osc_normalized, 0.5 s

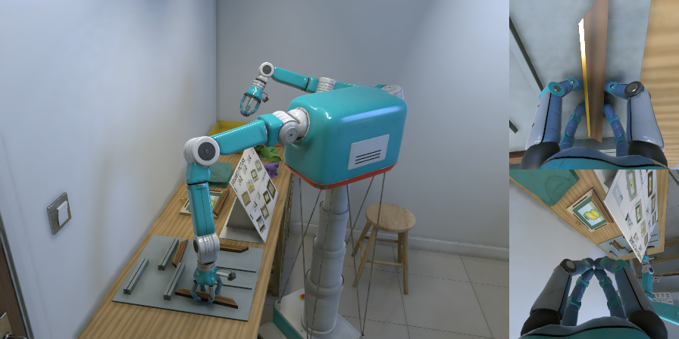R 491 144 397, -13 57 -81, -81 41 41, 5, tips 0 -9 124, 9 0 123, 0 9 123, -9 0 123. L -98 644 22, 0 1 -100, -100 6 0, 40, tips 0 27 123, 27 0 123, 0 -26 124, -28 0 123. Base. Camera -1107 1143 1079, 74 -49 -46, -54 -84 4

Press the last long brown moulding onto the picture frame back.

[0.000, 0.000, 0.000, 0.000, 0.000, 0.000, 0.93, 0.000, 0.000, 0.000, 0.000, 0.000, 0.000, 0.000, 0.000, 0.000, 0.000, 0.000, 0.000, 0.015, 0.014, 0.119, 0.000, 0.000, 0.000, 0.71, 0.000, -0.195, -0.133, -0.256, 0.000, -0.210, 0.000, 0.258, -0.221, 0.257, 0.000, -0.204, 0.000, 0.000, 0.000]
